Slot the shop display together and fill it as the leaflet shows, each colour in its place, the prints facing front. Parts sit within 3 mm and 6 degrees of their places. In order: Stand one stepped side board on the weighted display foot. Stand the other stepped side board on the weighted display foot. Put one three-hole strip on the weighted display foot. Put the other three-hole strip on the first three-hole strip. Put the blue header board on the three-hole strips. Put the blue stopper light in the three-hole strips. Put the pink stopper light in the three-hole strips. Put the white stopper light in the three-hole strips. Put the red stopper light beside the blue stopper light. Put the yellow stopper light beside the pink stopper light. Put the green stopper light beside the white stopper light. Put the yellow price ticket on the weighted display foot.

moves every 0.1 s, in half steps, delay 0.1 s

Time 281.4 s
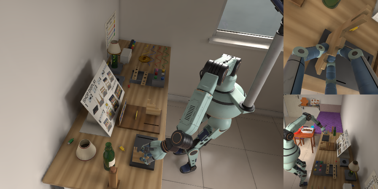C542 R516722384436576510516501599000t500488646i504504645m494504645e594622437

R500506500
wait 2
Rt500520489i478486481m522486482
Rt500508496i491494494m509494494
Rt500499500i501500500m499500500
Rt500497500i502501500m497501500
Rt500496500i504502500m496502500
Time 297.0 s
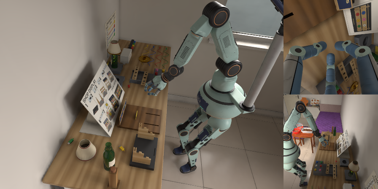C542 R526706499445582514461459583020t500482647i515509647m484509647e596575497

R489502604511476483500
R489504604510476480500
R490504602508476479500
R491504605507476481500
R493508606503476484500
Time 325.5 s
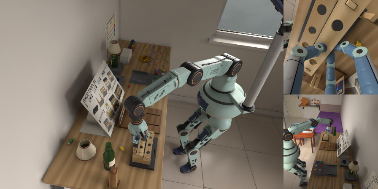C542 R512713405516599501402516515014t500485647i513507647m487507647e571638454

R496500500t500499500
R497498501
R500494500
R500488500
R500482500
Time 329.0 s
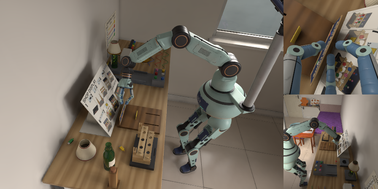C542 R486712473492577437401502515024t500480647i517510647m483510647e562614509

hold
hold
R499516497
R498532495
R499540493
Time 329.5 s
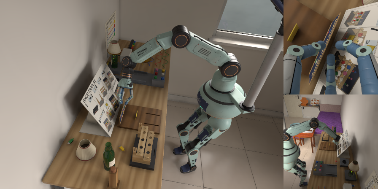C542 R485713474490577437401500516024t500480647i517510647m483510647e562614509

R499538493
R501534494
R501526494
R502516496
R501506498
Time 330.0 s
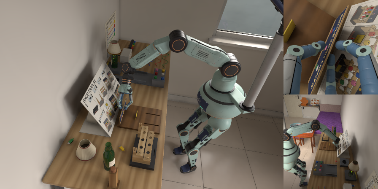C542 R485723472490577437401500516024t500480647i517510647m483510647e559621508

R500502500
hold
Rt500505500i495497500m504497500
hold
Rt500505500i495497500m504497500
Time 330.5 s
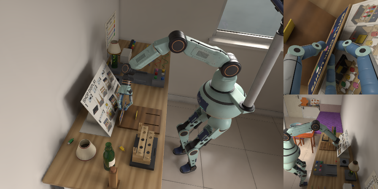C542 R485724471490577437401500516020t500482647i515509647m484509647e559621508

Rt500505500i495497500m505497500
Rt500505500i495497500m505497500
Rt500505500i495497500m505497500
Rt500505500i494497500m505497500
Rt500500499i494497499m503498500
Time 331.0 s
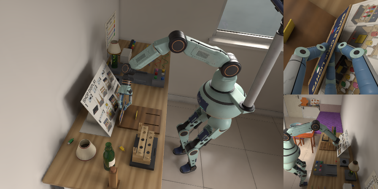C542 R485724471490577437401500516006t500489647i509505648m490506647e559621508

Rt500508496i490493493m510494494
Rt500516490i482488485m518488486
Rt500523486i477485479m525485479
Rt500521487i477485480
Ri477485480
hold
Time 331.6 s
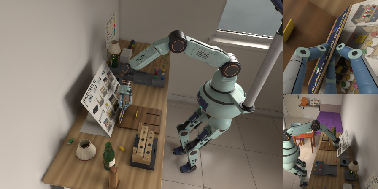C542 R485724471490577437401500516000t500491646i504504646m494504645e559621508

hold
R500490500
R500478500
R500464500
R503454499
R512442493
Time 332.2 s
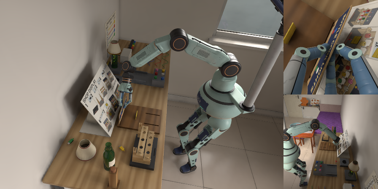C542 R485718471490577437401500516000t500491646i504504646m494504645e560618508

R526434484
R543428472
R556426463
R562430459
R562430459
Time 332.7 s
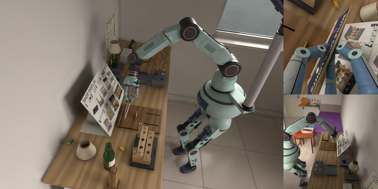C542 R496699465489577437401499516000t500491646i504504646m494504645e570600505

R557436452
R549444446500500500500
R540454437
R530464430
R517478419
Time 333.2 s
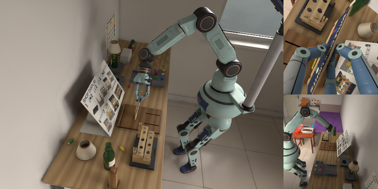C542 R509683449488577437401499517000t500491646i504504646m494504645e584584499

R510488407500500500500
R504496402
R498502399499502502500
R497506403
R495506411
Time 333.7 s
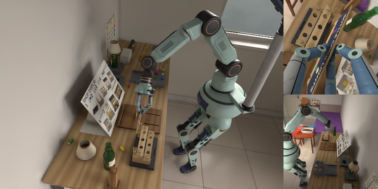C542 R511682423488577437402499517000t500491646i504504646m494504645e586584488

R494510426
R494512444
R494510462
R495506478
R498504490
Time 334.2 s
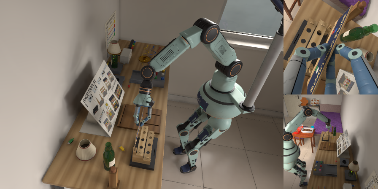C542 R509684407488577437402499518000t500491646i504504646m494504645e583590479

hold
hold
hold
R497502501
R497506501498498499500
R498510499499496497500
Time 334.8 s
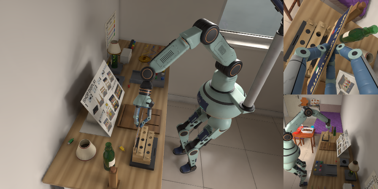C542 R509685406487576437402498518000t500491646i504504646m494504645e583591479

R498512499501496498500
R500510500500496500500
R500508500
R500510500
R500512500
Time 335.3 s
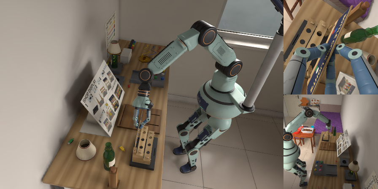C542 R509687406490576436401499514000t500491646i504504646m494504645e581593478

R500512500
R500510500
R500510500
R500510500
R500510500
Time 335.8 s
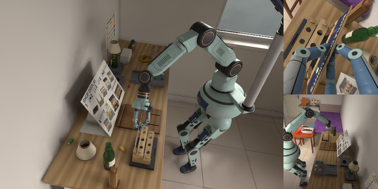C542 R509690406490576436401499514000t500491646i504504646m494504645e580595478

R500510500
R500510500
R500510500
R500510500
R500510500
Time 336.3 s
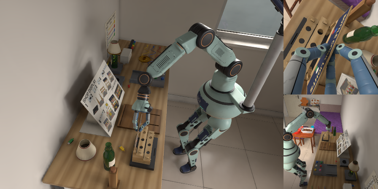C542 R509693406490576436401499514000t500491646i504504646m494504645e579596477

R500512500
R500512500
R500508500
R500506500
hold
